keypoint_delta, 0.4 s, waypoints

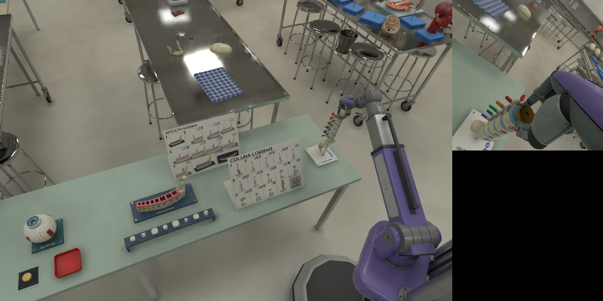R 640 1032 1136, -1 100 0, -30 0 95, 6, tips 15 28 122, 17 66 123, 7 32 75, -8 29 69, -17 30 59. Base. Camera 1390, 2 76 65, 100 -3 0

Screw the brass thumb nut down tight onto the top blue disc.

R500500500483501509520501493t504527489i504468488m500500496r500500495l500501499 B500500500
